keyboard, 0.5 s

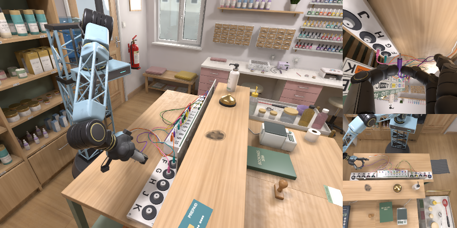R -110 549 565, 45 74 50, -75 0 66, 3, tips 0 -15 157, 30 96 176, 0 12 160, -30 94 176. Camera 682, 2 52 85, 100 -4 0

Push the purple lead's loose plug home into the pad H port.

> d83 f11 s30 i11 e10 l11 x3
